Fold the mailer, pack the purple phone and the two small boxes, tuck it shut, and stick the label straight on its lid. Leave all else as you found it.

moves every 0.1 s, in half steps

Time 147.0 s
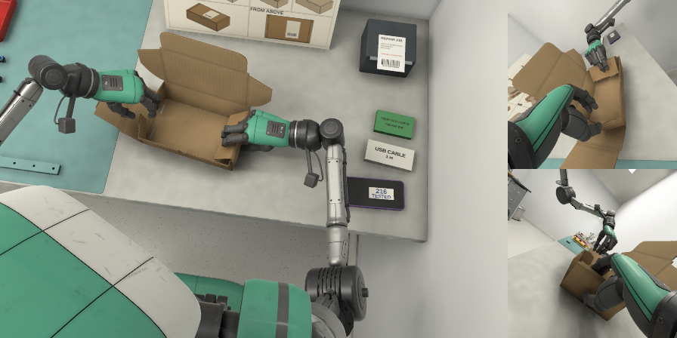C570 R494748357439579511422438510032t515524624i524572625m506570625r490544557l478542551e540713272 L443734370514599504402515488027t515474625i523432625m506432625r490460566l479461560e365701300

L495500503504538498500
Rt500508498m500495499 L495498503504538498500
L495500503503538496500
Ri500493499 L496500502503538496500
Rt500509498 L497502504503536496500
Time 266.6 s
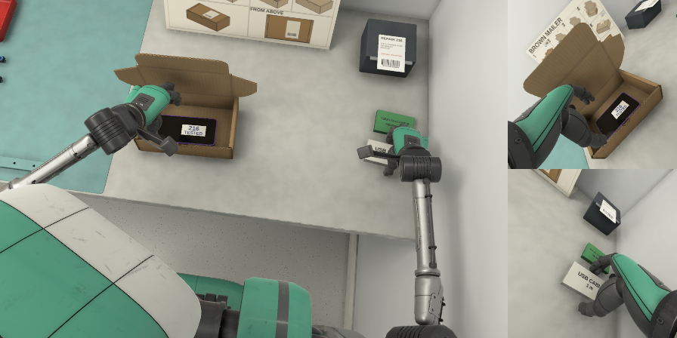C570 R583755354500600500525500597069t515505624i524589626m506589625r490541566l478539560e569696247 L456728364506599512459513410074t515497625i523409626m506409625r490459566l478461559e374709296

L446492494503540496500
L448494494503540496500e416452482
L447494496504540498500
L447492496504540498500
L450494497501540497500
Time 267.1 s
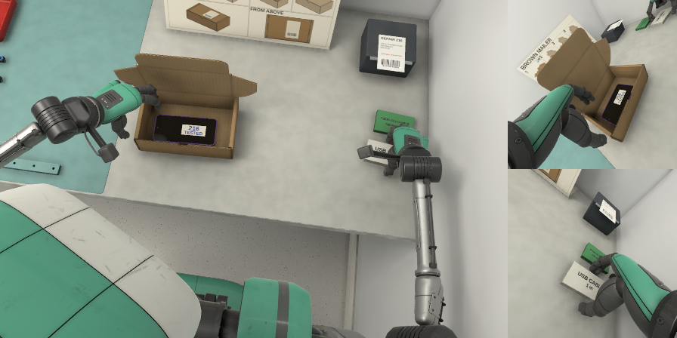C570 R583755354500600500526500597069t515505624i524589626m506589625r490541566l478539560e569696246 L444727362511599512431517429074t515497625i523409626m506409625r490459566l478461559e354697292

L454498497501542497500
L461502503501542497500
L467506505502540499500
L472508507502540499500
L472510507503540496500
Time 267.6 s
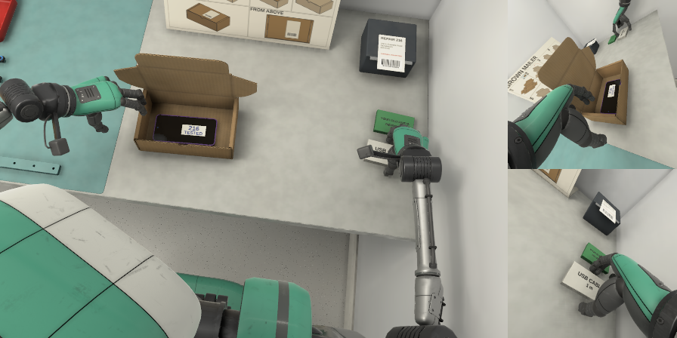C570 R583755354500600500526500597069t515505624i524589626m506589625r490541566l478539560e569696246 L435728363516598509411518458074t515497625i523409626m506409625r490459566l478461559e346687291

L473510508503542496500
L473510508502542499500
L474510506502542499500
L474512506502540499500
L472510507504540498500
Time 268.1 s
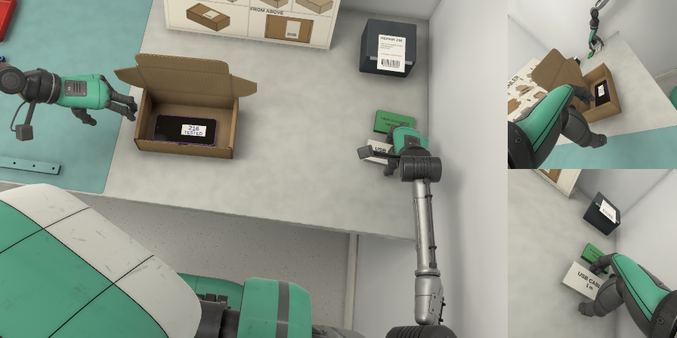C570 R583755354500600500526500597069t515505624i524589626m506589625r490541566l478539560e569696247 L428731365520598505403520491074t515497625i523409626m506409625r490459566l478461559e348688294

L472510507502542499500
L478508506502532499500
L490504502500518500500
hold
L500500500500500500500
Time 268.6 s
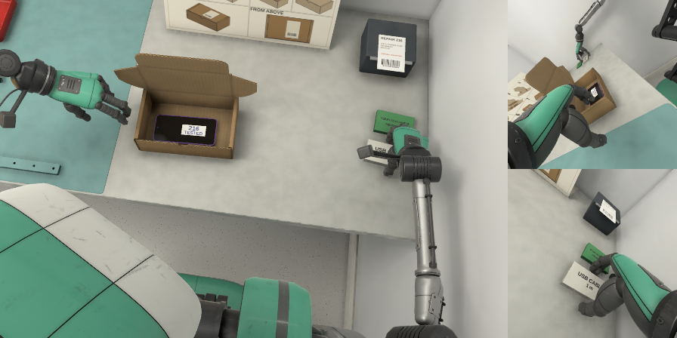C570 R583755354500600500526500597069t515505624i524589626m506589625r490541566l478539560e569696246 L425732366521598501403521510074t515497625i523409626m506409625r490459566l478461559e352689298

hold
hold
Rt500504500i500498500m500497500
Rt500510500i500493500m500492500
Rt500513500i500489500m500488500
Rt500511500i500489500m500489500
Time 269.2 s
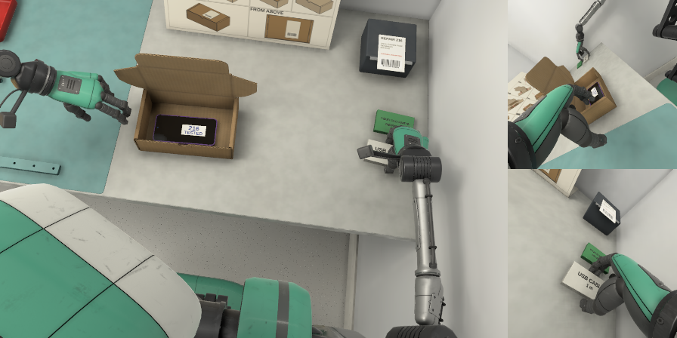C570 R583755354500600500526500597053t515514624i524582626m506581625r490541566l478539560e569696247 L425732366521598502403521509074t515497625i523409626m506409625r490459566l478461559e352690298

Rt500502500i500499500m500499500
Rt501506499i500500499m500499499r500500498l501501498
Rt501508499m500498499r500500497
Rt500509500i500496500m500495499r500500497l501501497
Rt500507500i500495500m500494499r500500497
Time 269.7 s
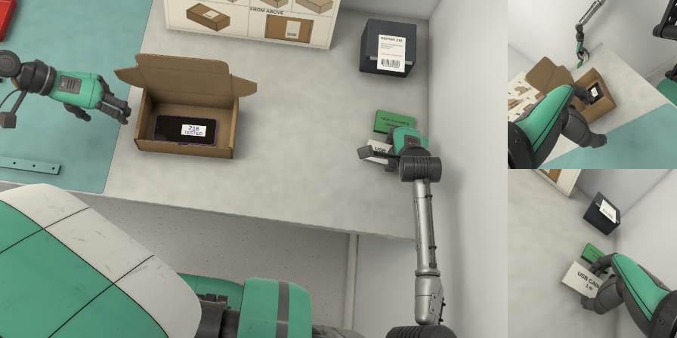C570 R583755354500600500526500597048t515517624i524580625m506580625r490541563l479540557e569696246 L425732366521598502403521509074t515497625i523409626m506409625r490459566l478461559e351690298

Rt500507499r500500497l500500498
Rt500508499m500494499r500500497l500500498
Rr500500497l500500498
R500494500
R500484500r500501497l500501498
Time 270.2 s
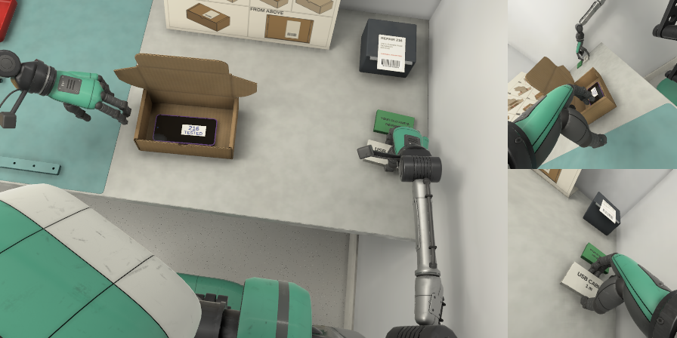C570 R583755354500600500526500597048t515516624i524579625m506579625r490541559l479540554e569696247 L425732366521598502403521509074t515497625i523409626m506409625r490459566l478461559e351690298

R500474500
R498470501
R497476499m500495499r500501499l500501498
hold
R500496500
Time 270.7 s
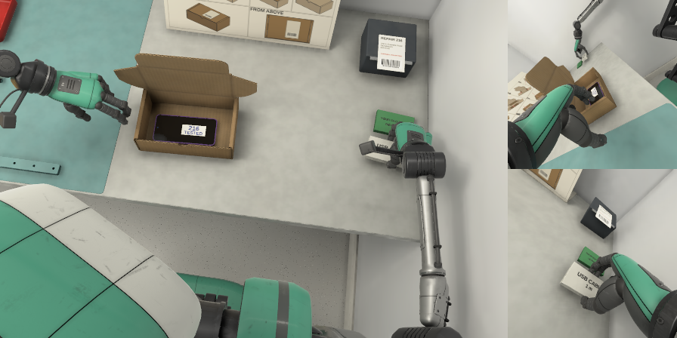C570 R583749354500600500526500597048t515516624i524579625m506579625r490542556l478541551e571694246 L425732366521598502403521509074t515497625i523409626m506409625r490459566l478461559e351690298

hold
hold
R487458495
R467422491
R434424496500498500500
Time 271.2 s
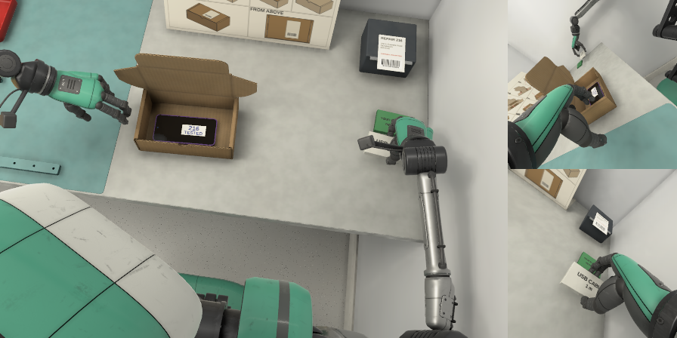C570 R579740353500600500526500597048t515516624i524579625m506579625r490542556l478542551e572691245 L425732366521598502403521509074t515497625i523409626m506409625r490459566l478461559e352690298

R404460503
R389482508500496500500
R387488509
R385490510
R385490510498498501500
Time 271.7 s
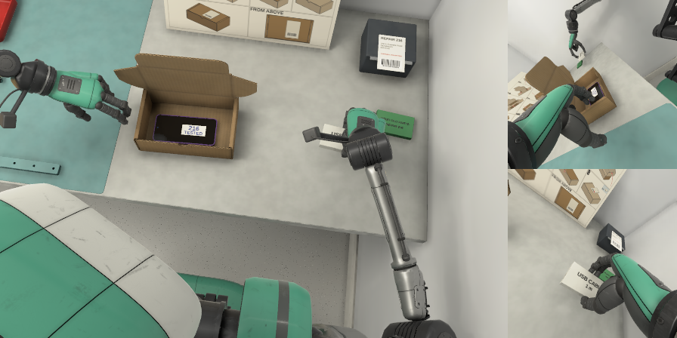C570 R552735355500600500524500597048t515516624i524579625m506579625r490542556l478542551e569696248 L425732366521598502403521509074t515497625i523409626m506409625r490459566l478461559e351690298

R385490510
R387490509500496500500
R385490510
R387490509
R385492510499498503500
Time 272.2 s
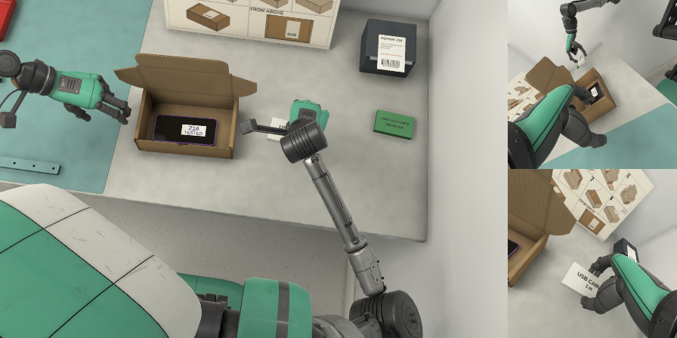C570 R523732358501600500522500598048t515516624i524579625m506579625r490542556l478542551e558705259 L425732366521598502403521509074t515497625i523409626m506409625r490459566l478461559e351690298

R385494510499496503500
R386496512500494500500
R387498514500492500500
R387500514500492500500
R387500514500492500500
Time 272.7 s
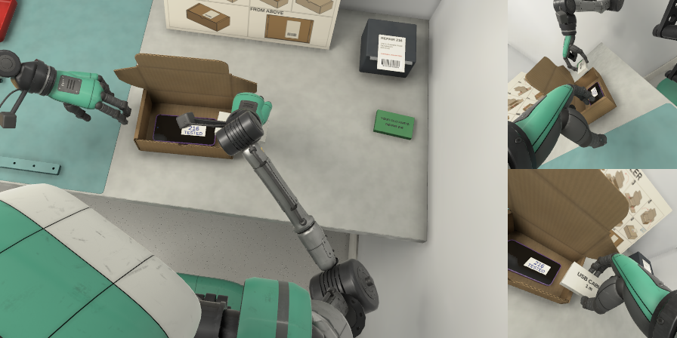C570 R495732361500600500516500599048t515516624i524579625m506579625r490542556l478542551e543711272 L425732366521598502403521509074t515497625i523409626m506409625r490459566l478461559e351690298

R385500515500492500500e434506551
R387500514500492500500e433502550
R388500516501492502500e432496548
R393500513501494502500e447484552
R431500508e472482540
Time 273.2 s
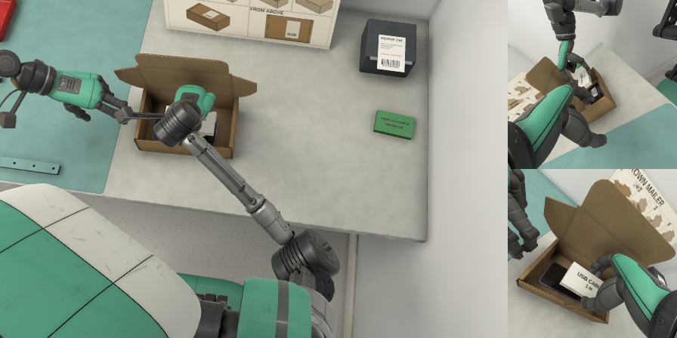C570 R469732365500600500510500599048t515516624i524579625m506579625r490542556l478542551e527711285 L425732366521598502403521509074t515497625i523409626m506409625r490459566l478461559e351690298

R473500504500498500500
hold
hold
hold
hold
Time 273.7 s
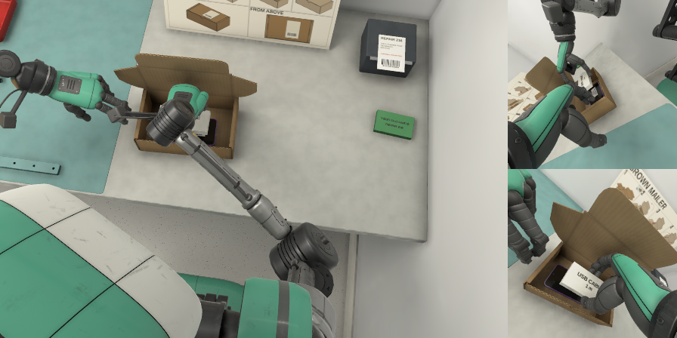C570 R466732365500600500509500600048t515516624i524579625m507579625r490542556l478542551e526709287 L425732366521598502403521509074t515497625i523409626m506409625r490459566l478461559e351690298

R503524505
R503546512
R504560514
R502554513
R501552511
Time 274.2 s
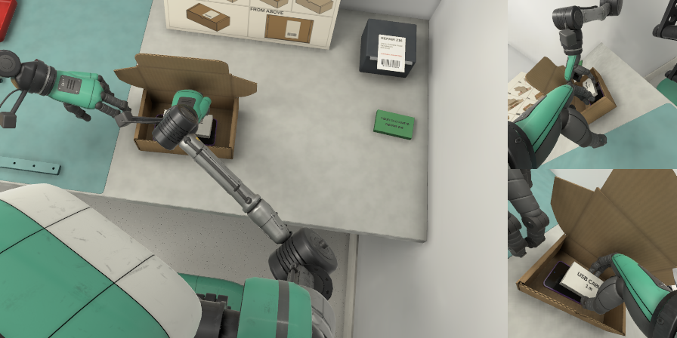C570 R466742367500600500509500600048t515516624i524579625m507579625r490542556l478542551e526711286 L425732366521598502403521509074t515497625i523409626m506409625r490459566l478461559e351690298

R501548511
R501538506
R501524502
R500516500
R501514502
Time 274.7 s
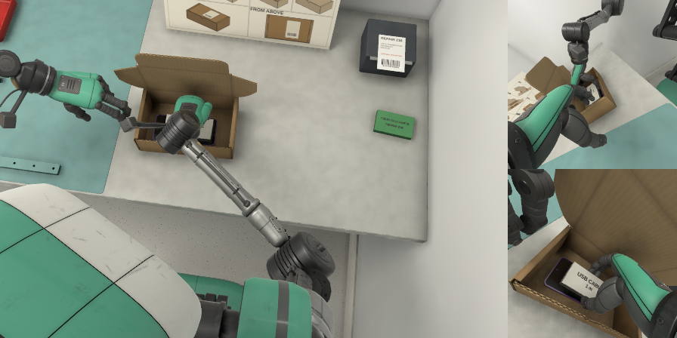C570 R466750369500600500509500600048t515516624i524579625m507579625r490542556l478542551e525712284 L425732366521598502403521509074t515497625i523409626m506409625r490459566l478461559e351690298

hold
hold
L500500500
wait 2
Rt500505500i500498500m500498500
Rt500501500i500500501m500499500
Rt500499500i500501500m500501500
Rt500499500i500502500m500502500
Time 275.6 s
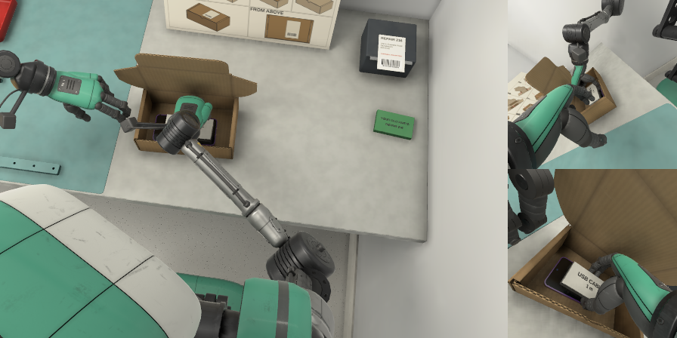C570 R466751369500600500509500600050t515515625i524580626m507579625r490542556l478542551e525712284 L425732366521598502403521509074t515497625i523409626m506409625r490459566l478461559e351690298

Rt500498500i500503500m500503500
Rt500497500i500503500m500503500
Rt500495500i500503500m500505500r500500503l500499503
Rm500505500r500499504
Rm500503500r500497504l501498506
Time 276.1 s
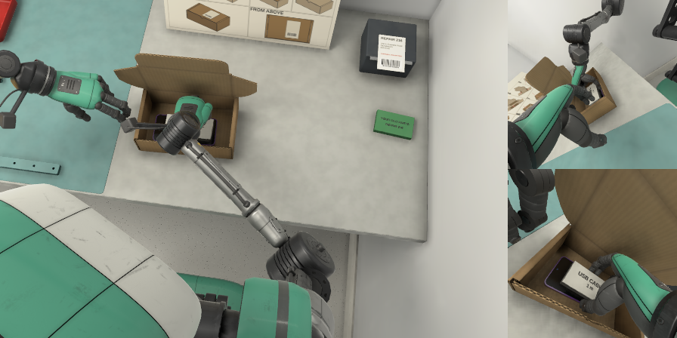C570 R466752369500600500509500600060t515510625i524584626m507585625r490541559l478541554e525712284 L425732366521598502403521509074t515497625i523409626m506409625r490459566l478461559e351690298

Rm500499500r500499505l500499504
Rr500500504l500500503
Rr500501503l500500502
Rr500500502
Rr500500502
Rl501500501
R500496500
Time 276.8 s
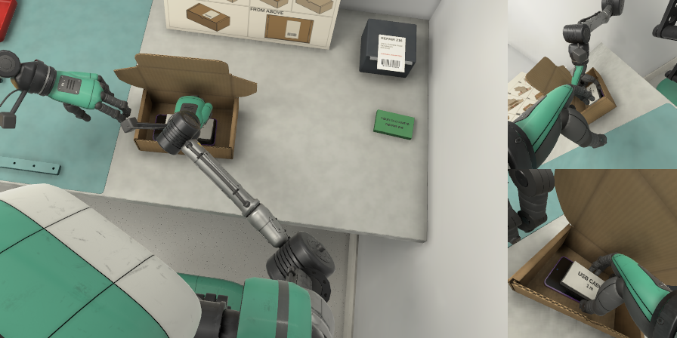C570 R466752369500600500509500600060t515509625i524584626m507584625r490541566l478540559e525712284 L425732366521598502403521509074t515497625i523409626m506409625r490459566l478461559e351690298

R499476498504500500500
R500450496508500498500l500499501
R499424489514500498500e517492503
R503412483517500499500e522492500
R526420475511502499500e534494493
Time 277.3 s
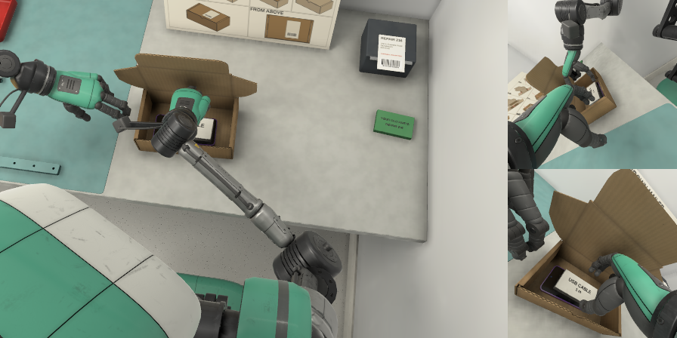C570 R467736367501599510509490599060t515509625i524584626m507584625r490541566l479539560e528711284 L425732366521598502403521509074t515497625i523409626m506409625r490459566l478461559e351690298

R557442471500502500500e546496485
R588470476494504501500e563494474
R608490484492504502500
R617500489491504500500
R617500489493504499500
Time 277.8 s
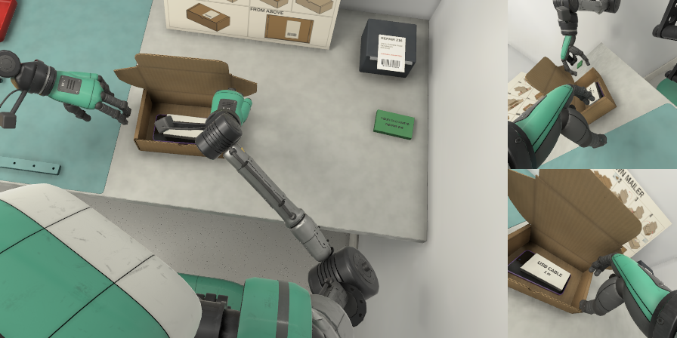C570 R488731363501600506512494599060t515509625i524584626m507584625r490541566l479539560e543709277 L425732366521598502403521509074t515497625i523409626m506409625r490459566l478461559e351690298

R616500487494504501500
R617500489494504501500
R616500492494504501500
R615500496494506501500e561462460
R615502505
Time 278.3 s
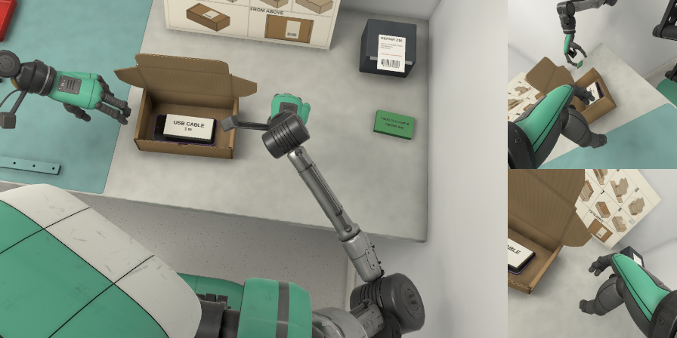C570 R519731360500600500517500599060t515509625i524584626m507584625r490541566l479539560e559703266 L425732366521598502403521509074t515497625i523409626m506409625r490459566l478461559e351690298

R615504514497504499500
R614508521
R613508524500504500500
R613508524
R613508524502504499500
